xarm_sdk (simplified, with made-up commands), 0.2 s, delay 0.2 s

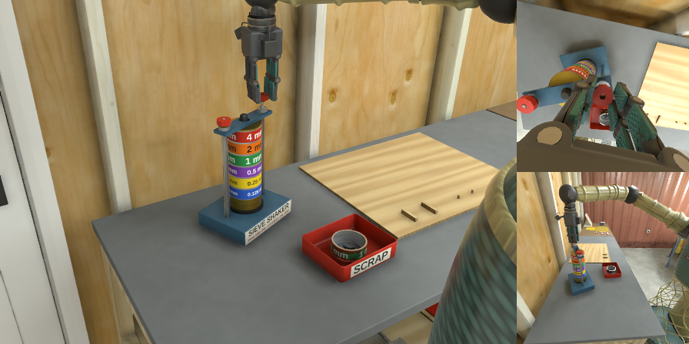R 909 -86 322, 0 0 -100, -6 -100 0, 29. Camera -89 432 718, 78 -40 -48, -46 -89 0
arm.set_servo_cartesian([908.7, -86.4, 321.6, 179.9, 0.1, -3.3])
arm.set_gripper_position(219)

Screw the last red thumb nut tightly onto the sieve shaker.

arm.set_servo_cartesian([909.0, -86.2, 312.1, 179.9, 0.1, -3.3])
arm.set_gripper_position(146)
